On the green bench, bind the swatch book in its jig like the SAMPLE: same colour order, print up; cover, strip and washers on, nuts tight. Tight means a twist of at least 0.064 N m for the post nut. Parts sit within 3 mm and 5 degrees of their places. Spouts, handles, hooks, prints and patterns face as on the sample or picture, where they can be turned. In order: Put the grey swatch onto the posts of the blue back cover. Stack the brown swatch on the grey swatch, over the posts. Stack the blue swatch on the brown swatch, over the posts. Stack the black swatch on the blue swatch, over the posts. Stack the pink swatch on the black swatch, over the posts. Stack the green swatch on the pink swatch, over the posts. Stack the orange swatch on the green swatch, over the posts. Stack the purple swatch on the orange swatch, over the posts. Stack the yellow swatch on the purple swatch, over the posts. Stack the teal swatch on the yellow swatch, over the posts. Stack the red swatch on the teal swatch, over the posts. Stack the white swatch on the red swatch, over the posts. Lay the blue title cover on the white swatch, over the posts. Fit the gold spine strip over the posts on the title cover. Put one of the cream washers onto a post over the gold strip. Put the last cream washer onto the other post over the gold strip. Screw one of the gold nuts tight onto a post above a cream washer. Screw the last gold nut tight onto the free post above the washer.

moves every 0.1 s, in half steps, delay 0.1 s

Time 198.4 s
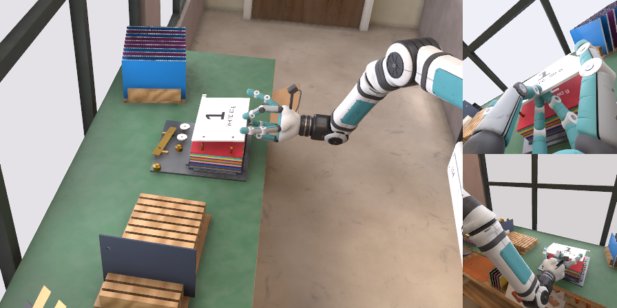C538 R524739598401499511500600508002t500492646i589471645m506507646r494507646l418473648e609656538

Rl514505504
Rl514505503
Rl514505502
Rl515505501
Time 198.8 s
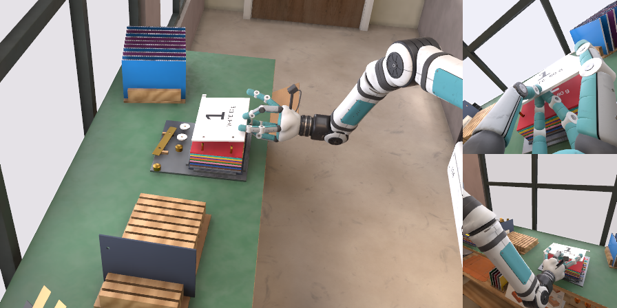C538 R524739598401499511500600507002t500492646i589471645m506507646r494507646l434479653e609656538

hold
hold
R499506498508498507500
R497514497513498514500
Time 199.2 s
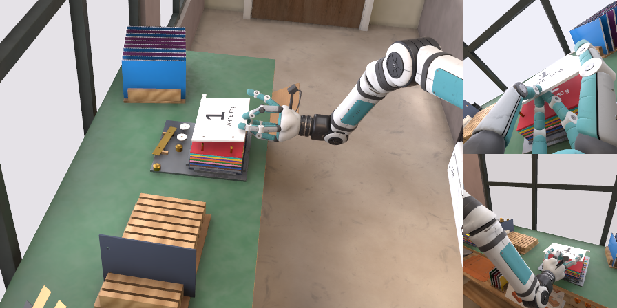C538 R524739598401498510499600508002t500492646i589471645m506507646r494507646l446483653e609656538

R498518496509498511500
R501514497
R501512497504500500500
R501508497
